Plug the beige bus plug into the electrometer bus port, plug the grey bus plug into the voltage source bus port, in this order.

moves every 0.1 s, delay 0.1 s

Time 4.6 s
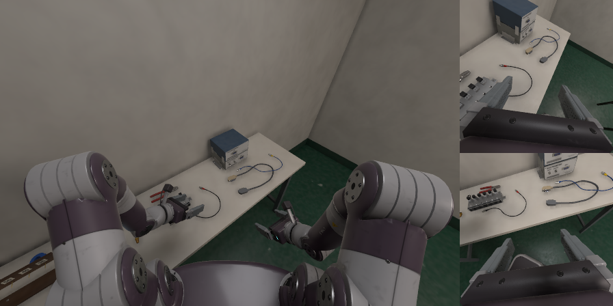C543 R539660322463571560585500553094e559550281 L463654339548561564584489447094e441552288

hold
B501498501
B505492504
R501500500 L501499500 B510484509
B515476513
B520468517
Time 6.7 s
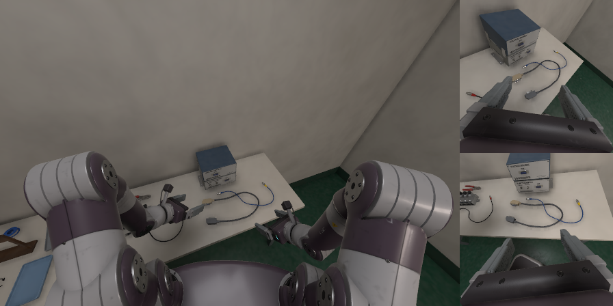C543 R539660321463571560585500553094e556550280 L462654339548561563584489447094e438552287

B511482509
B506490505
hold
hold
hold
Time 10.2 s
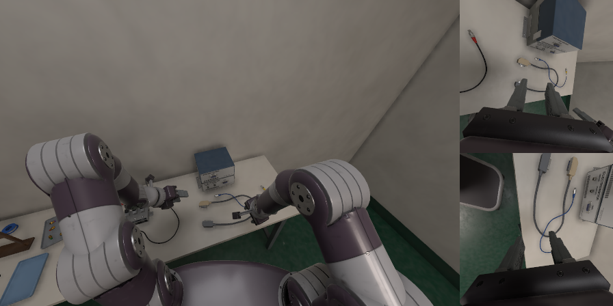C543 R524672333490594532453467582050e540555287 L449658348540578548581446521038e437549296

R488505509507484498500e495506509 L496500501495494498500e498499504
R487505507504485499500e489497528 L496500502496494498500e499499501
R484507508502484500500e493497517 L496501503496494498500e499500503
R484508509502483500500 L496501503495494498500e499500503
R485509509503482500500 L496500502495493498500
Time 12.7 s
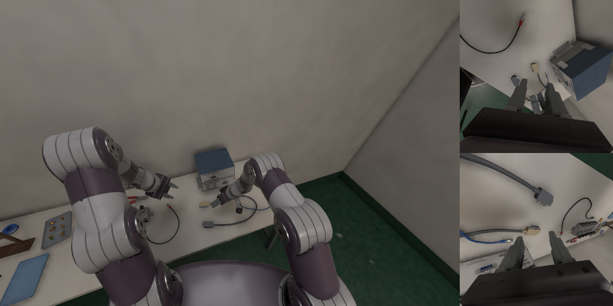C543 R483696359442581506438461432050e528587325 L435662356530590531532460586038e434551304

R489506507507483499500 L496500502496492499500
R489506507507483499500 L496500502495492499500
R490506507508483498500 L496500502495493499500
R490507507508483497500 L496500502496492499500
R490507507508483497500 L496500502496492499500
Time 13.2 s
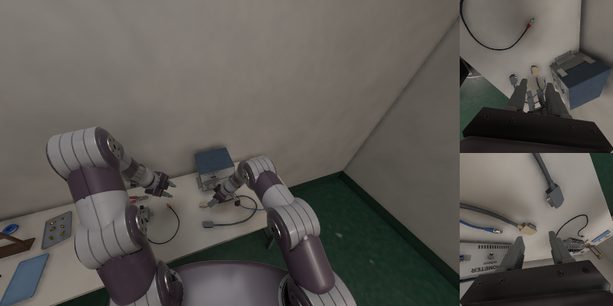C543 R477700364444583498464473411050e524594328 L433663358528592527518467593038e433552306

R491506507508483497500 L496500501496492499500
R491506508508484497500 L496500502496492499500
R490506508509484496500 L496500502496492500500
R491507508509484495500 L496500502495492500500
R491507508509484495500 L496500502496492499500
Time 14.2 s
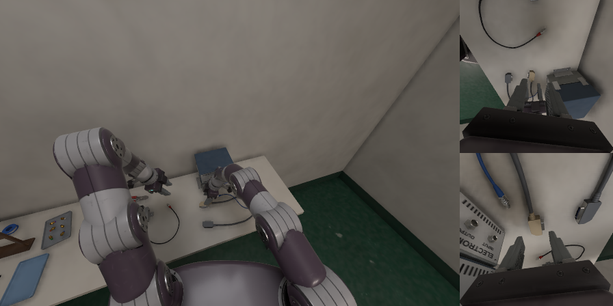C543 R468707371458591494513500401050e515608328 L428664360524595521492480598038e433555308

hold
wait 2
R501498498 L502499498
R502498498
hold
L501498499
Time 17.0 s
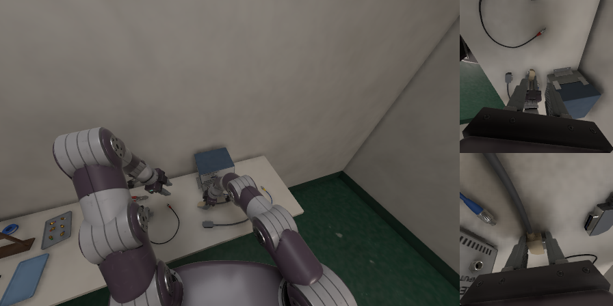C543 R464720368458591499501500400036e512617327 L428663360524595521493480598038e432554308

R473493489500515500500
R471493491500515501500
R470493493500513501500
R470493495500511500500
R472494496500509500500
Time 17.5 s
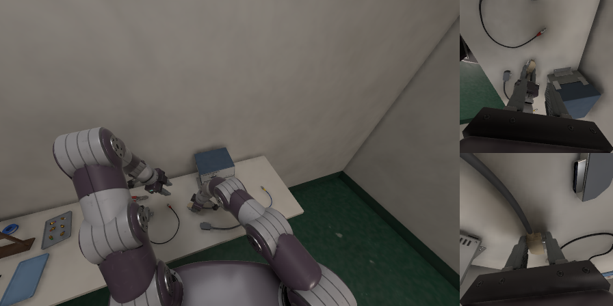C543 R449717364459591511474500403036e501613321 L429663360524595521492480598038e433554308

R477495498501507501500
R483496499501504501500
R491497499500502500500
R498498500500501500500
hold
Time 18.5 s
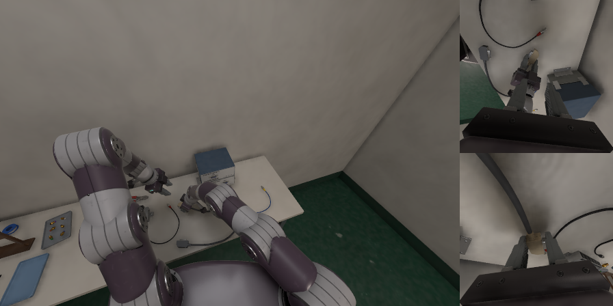C543 R438714363457589515467500406036e496614317 L429663360524595521492480598038e433554308

R500480500510489511500 L504498500
R501480501513491509500 L504497500
R501480501515492507500 L504497500
R502482500517494504500 L503498500
R503483500518495502500 L503498500
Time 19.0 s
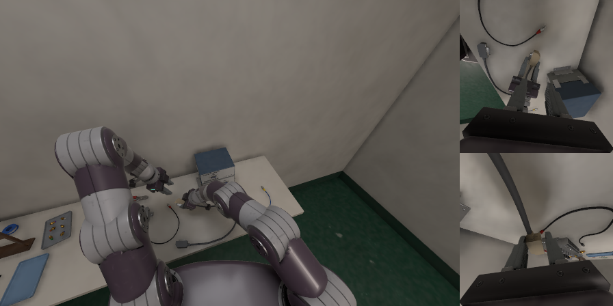C543 R437704364439576523483516403036e503610314 L430663361524595521493480598038e434554308

R504484500518496500500 L504498500500500499500
R504486500518498498500 L504498500
R505487501519499497500 L503498500
R504487501518499497500 L503498500
R504488500516499497500 L503499500
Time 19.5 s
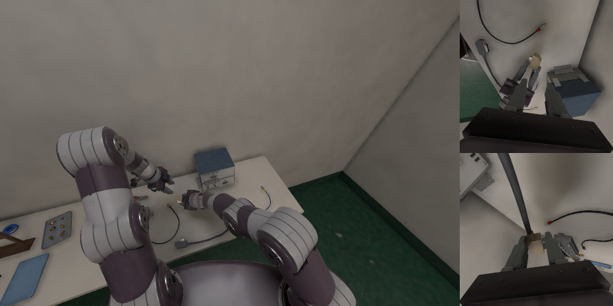C543 R439696366438565543490548413036e511614300 L432662362525595521492480598038e434554309

R503491500513499497500 L503499500
R503493500511499497500 L503499499500501500500
R503490500513500496500 L503499499
R504489500516500495500e496492495 L503498500e500501500
R505489501517500494500e491486500 L504498500e502502499
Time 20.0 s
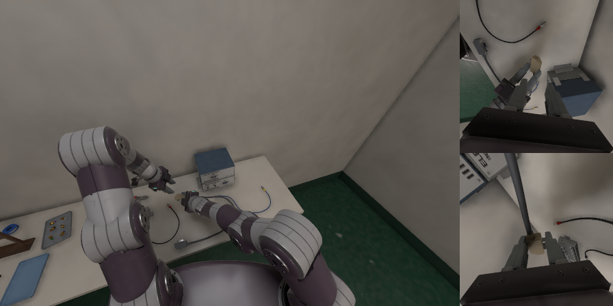C543 R440691366441557557495568427036e514617293 L433662362525595521493480598038e435554309

R506489502518501493500e488484502 L504499499e502502499
R505488501518501493500e489488500 L503499500e501501501
R505487500518500493500 L503499500
R504487499518500493500 L503499500
R505488499518501493500 L504499499
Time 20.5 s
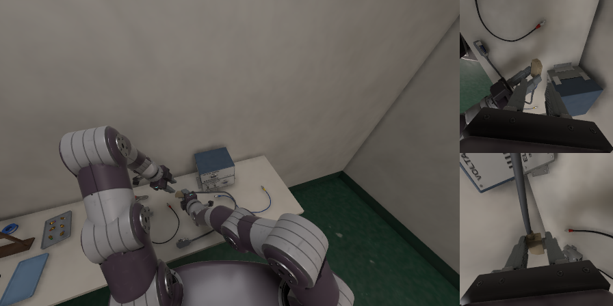C543 R442685367447542573504588452036e509610292 L434661363525595521493480598038e436554309

R505488499517501494500 L504499499
R505488499518501494500
R505488499518501494500 L503500499
R504487498518501494500 L504500500500501499500
R504487498518501494500
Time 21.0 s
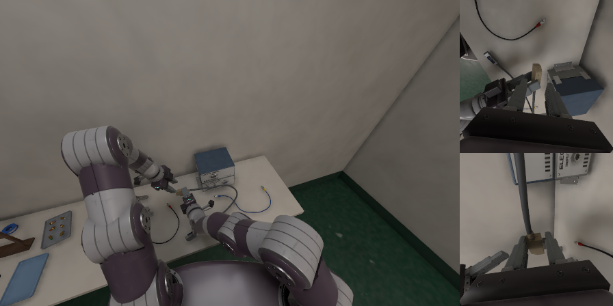C543 R444679367452523585516597483036e507612290 L435662363525595521493480598038e436554309

R504486498518501495500 L503499499
R505486497519501496500 L503500499
R505486497519501497500 L504500499
R504489497514500498500
R502494498506500499500 L502499499
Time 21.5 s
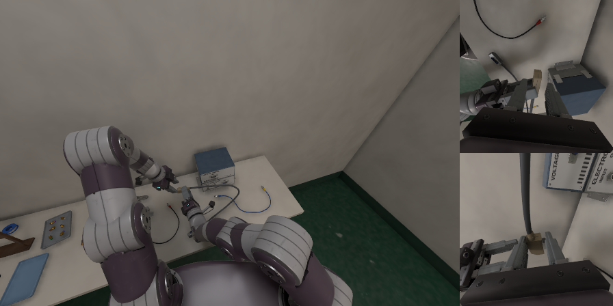C543 R446672366455498589525596515036e506618289 L436662363526594520494480598038e437554310

hold
hold
hold
R501499499501500499500
hold
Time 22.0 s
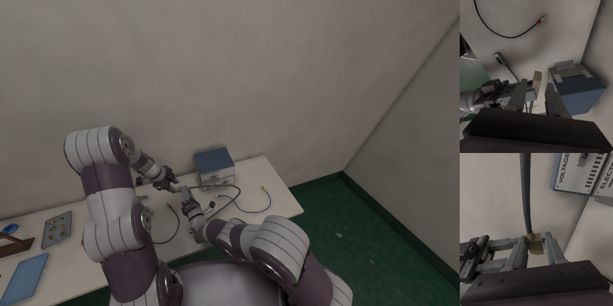C543 R447671366455493589526594520036e506619289 L437662363526594520494480598038e437554310

L501500499
L504506501500501501500
L506513504499501502500
L507517505
L506518503500500501500
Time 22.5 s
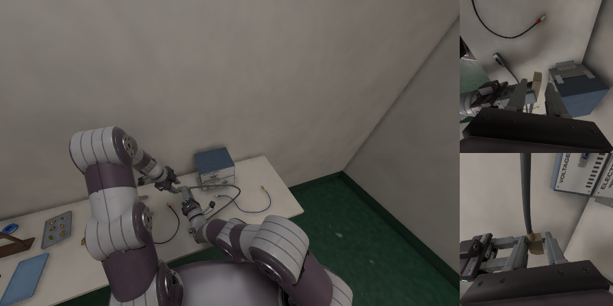C543 R447671366455493589527594521036e506620290 L438665364525595519495481598038e437556312

L505515502
L504510501
L502504499
hold
hold
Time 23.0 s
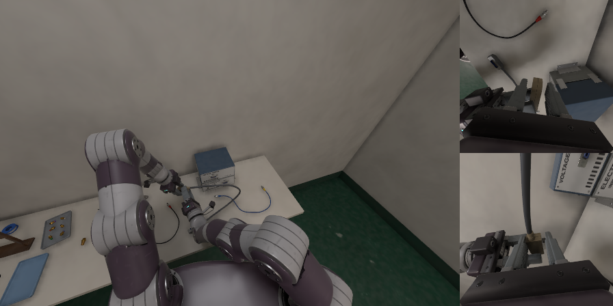C543 R447671366455493589527594521036e506620289 L440673366525595519495481598038e437561317

L501499499
L501499499500500500462
hold
hold
hold
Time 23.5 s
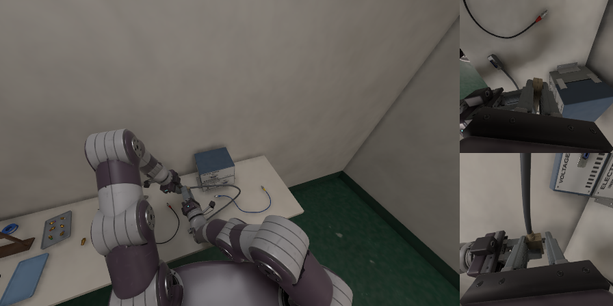C543 R447671366455493589527594520036e506619289 L440673366525595519495481598017e437561317

hold
hold
R501499499500500500516
hold
hold
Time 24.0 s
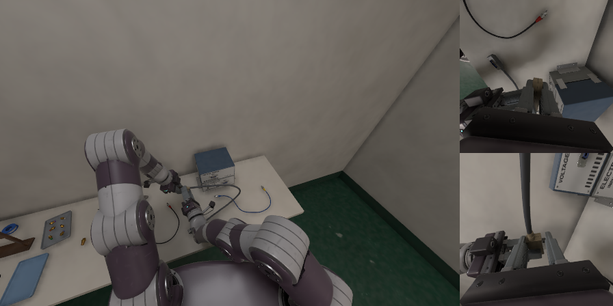C543 R447671366455494589526594520050e506619289 L440673366524595519495481598017e437561317

hold
hold
R503499494
R506500488
R511500480e497491495 Le499502500
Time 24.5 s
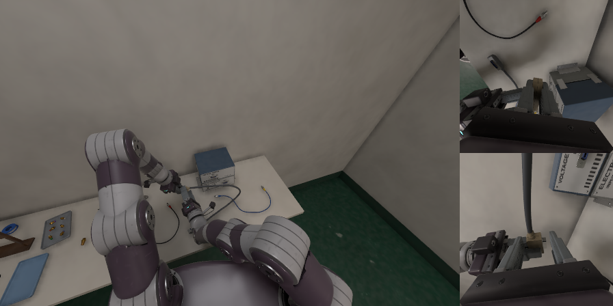C543 R447671364455494589527594520052e506619289 L440673366524595519495481598017e437561317

R515500473e494486495 Le499502500
R516491474496498501500e498471495 L501502496505501500500
R516479482489495502500e506452498 L500508491511503501500e498500498
R516474485485494502500e512443499 L499512486515504503500e493502495
R516475487484494502500e514445499 L498512484515505503500e492505494
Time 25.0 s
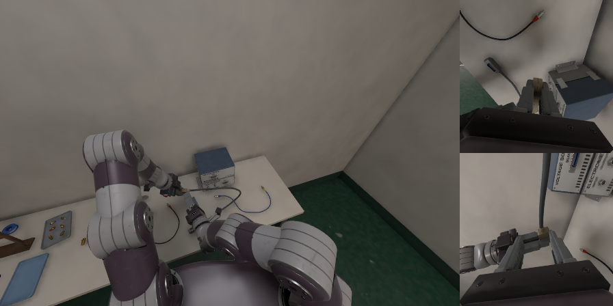C543 R455666353451503587524596511052e507605286 L440676364524593528498471596017e437561316

R514478488483494502500e515449499 L497512484514505504500e493508493
R512480489483495501500 L497513484514504505500
R511484489483496501500 L498513485515504505500
R510486490483496501500 L498512486515504505500
R508490491482496500500 L497512486515503506500
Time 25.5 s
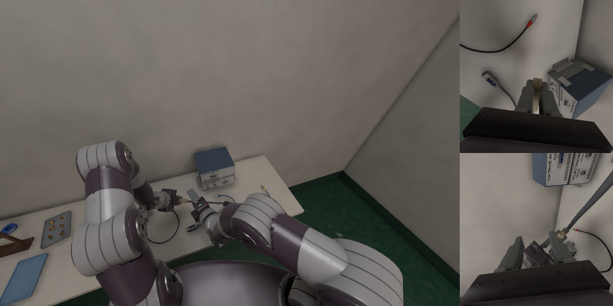C543 R461655346442527577522596483052e516578284 L438682356520584551509447584017e433565312

R507493491482496500500 L497512485515503506500
R506496492482497500500e512476500 L497511485514503506500
R504499493482497499500e505477505 L498511486514503506500e488528494
R502503494482498499500e502482508 L498512487514503507500
R502506494482498499500e502488507 L498512486514502507500
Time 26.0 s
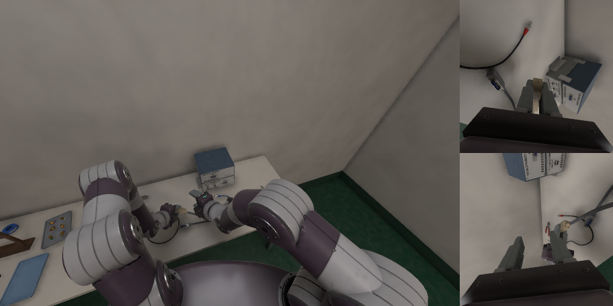C543 R464654342438550560524585454052e523565284 L436690349514569571521428566017e427579309

R500509495482498498500 L498511485514501507500
R499512496482499498500 L498511485514501507500
R497514497482499497500 L498511485514501508500
R496517497482499497500 L498511485514501508500
R495521498483500497500 L498511485513501508500
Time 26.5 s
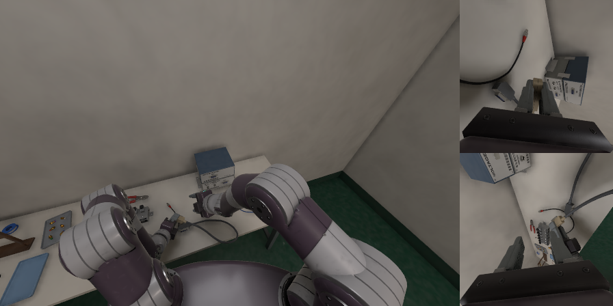C543 R462660340439569539528564429052e522562289 L434696342508550586534417545017e418599305

R494524499483501496500 L498511485513500508500
R491527499483501496500 L499507488510499506500
R490529500483500496500
R490532501483500495500
R488535502483501495500
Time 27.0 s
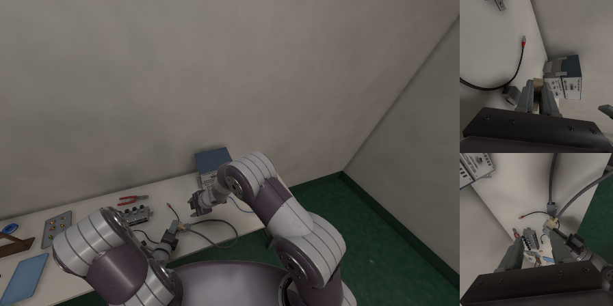C543 R458675341445582515531536412052e513567304 L433700336503536593542415532017e413615297

R486538503483502495500
R484541504483502494500
R483544505484502493500
R482546506485502493500
R487533504490501495500
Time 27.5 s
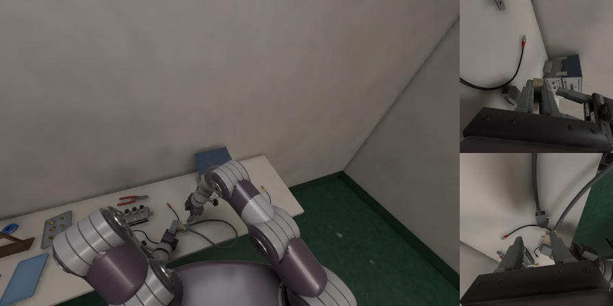C543 R449698343455589489530503405052e502588317 L433701336503537593542415532017e413615297

R495513501496501498500
hold
hold
hold
hold
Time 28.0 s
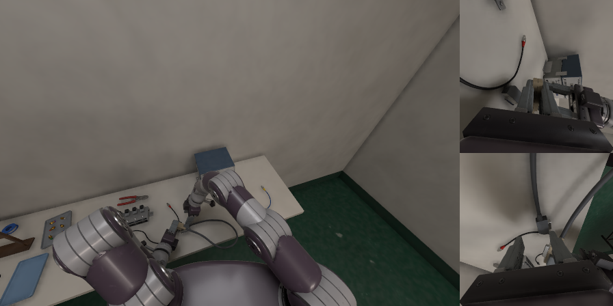C543 R446704344458589483529496404052e499600319 L433700336504537593542415532017e413615297

hold
hold
R501498500 L501499499
hold
hold
R502508488501498498497
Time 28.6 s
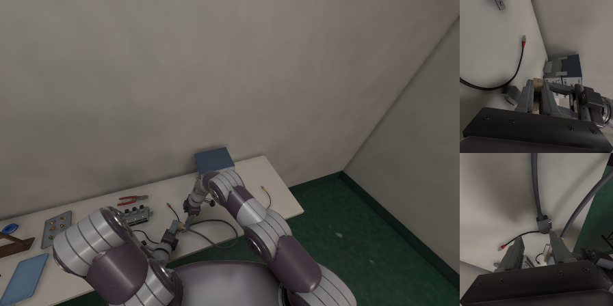C543 R446704344458589483529496404052e499600319 L433701336504537593542415532017e413615297

R503517479502496497500
R501523482501496498500
R499526488500498499500
R499526491
R498523493
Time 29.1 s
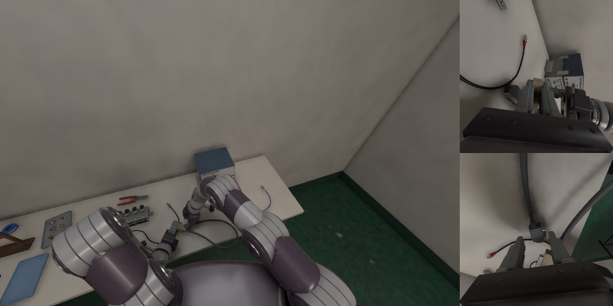C543 R446712339461591483533496406048e497605318 L433701336504538592544416533017e413615296

R498519493
R498515493
hold
hold
hold
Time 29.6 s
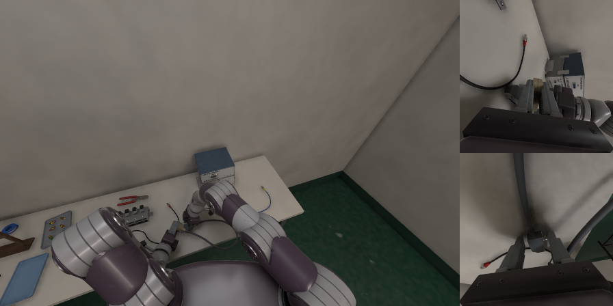C543 R445719338462590481534495406048e496611317 L433701335504538592544416533017e413615296

R501505496 L502497493
L503498483
L504500477
L504500478
L503500487
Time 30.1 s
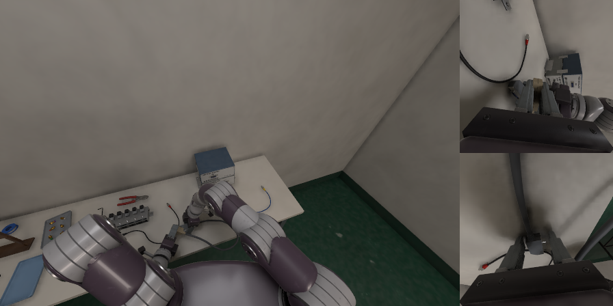C543 R445720337462591482534496406049e495612317 L434701330503537593542415532017e409617289

L502499496
hold
hold
R501499500500500500460
R501499500500500500460
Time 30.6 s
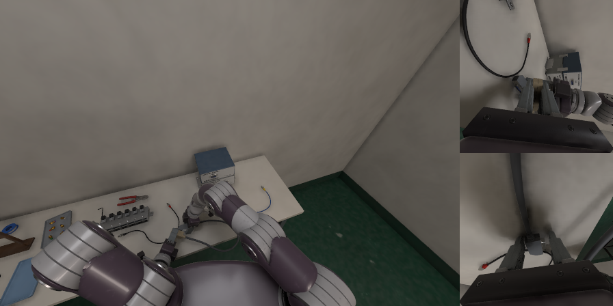C543 R445720337462591483534496406049e495612317 L434701326503537593542415532017e407618284

R501499499500500500464
hold
hold
R501494499
R501487501 L502498500500501500500
R506479509503497501500 L504494502498503496500
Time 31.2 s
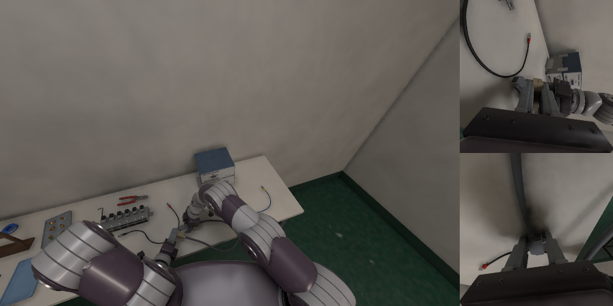C543 R445719337462591483533496406036e495611317 L434701326503537593542415532017e407618284

R512474518505495502500 L507489505497505492500
R516468526506493503500 L511486510496505489500
R519463531508491503500 L516486516496504488500
R520460532509490503500 L519488520498502490500
R519459531509490503500 L522490522499500491500
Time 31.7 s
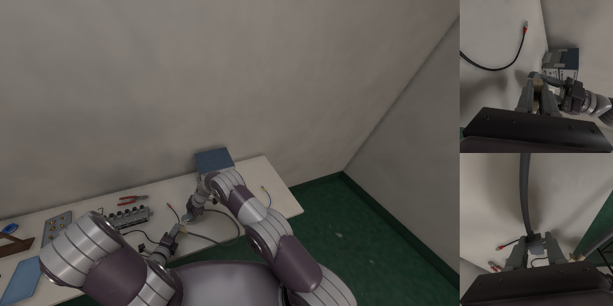C543 R451705348459591488542507410036e502598320 L439696331516541590531411535017e410609293

R519458531509490502500 L524493524500497493500
R519458530509490502500 L526495527502495495500
R518457531510490502500 L530498530503493496500
R517458530510490502500 L533500532504491497500
R516457530510490502500 L534502534506489499500
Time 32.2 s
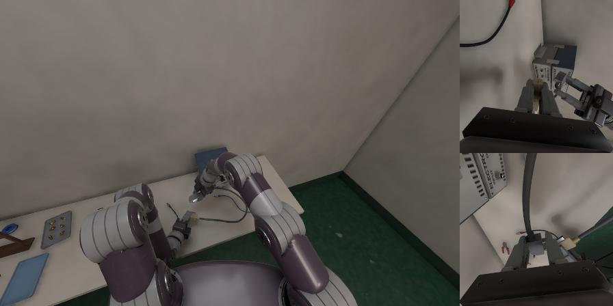C543 R460683365456590495557524421036e512585322 L452693346515537592517408535017e436607314

R516458529510490502500 L536503535507488500500
R514462527510491501500 L537504534508488500500
R511464526510491501500 L537506533508488500500
R509466525510491501500 L538507533508488500500
R509468524510491501500 L538508533508489500500
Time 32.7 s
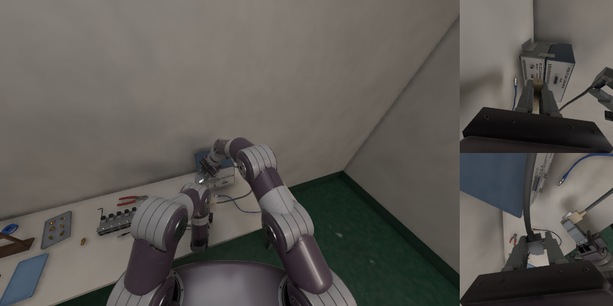C543 R467662380453588503569539438036e519577323 L471696366496523597508403524017e477614317

R507470524510491501500 L539509532508489501500
R505473524510491500500 L539510530508490500500
R503475524510491500500 L540511530508490499500
R501477523511492500500 L540511528508492499500
R499480521511492501500 L538510524507494499500
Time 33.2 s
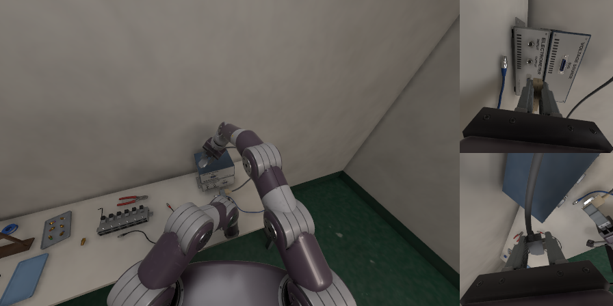C543 R471647394451587510577549459036e523579325 L492701383475507597503400508017e496630312

R498485518509492500500 L533509520506496498500
R498491510506495500500 L519506511503498499500
L506502503
hold
hold
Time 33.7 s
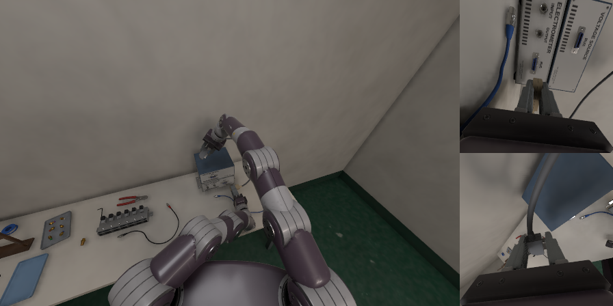C543 R470640402449584516580554473036e523584327 L506704391467500595500400499017e500647309

R500499498
hold
L499500500
R500499497
L499499499
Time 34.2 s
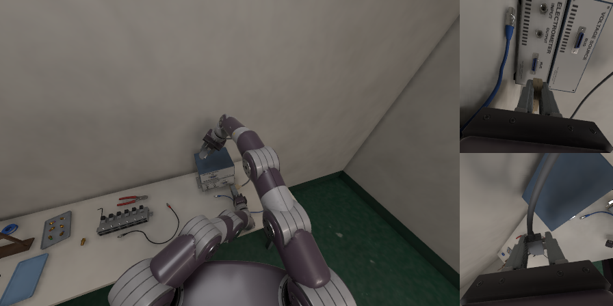C543 R470641402449584516580554473036e523584328 L506705392468500595500400500017e500647309

hold
hold
R500499499
L493501499
L479504499500501500500
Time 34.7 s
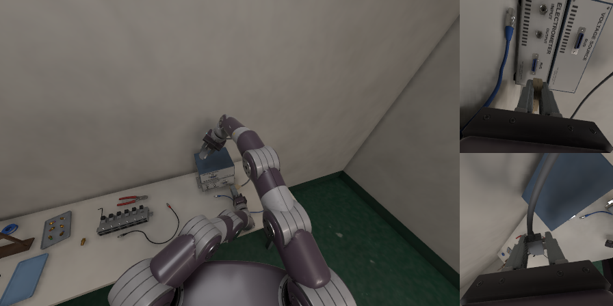C543 R470641402449584516580554473036e523583327 L505705392468500595500400500017e500647310

L472505501
L474505504499501500500
L482503507
L490501508
L497499505
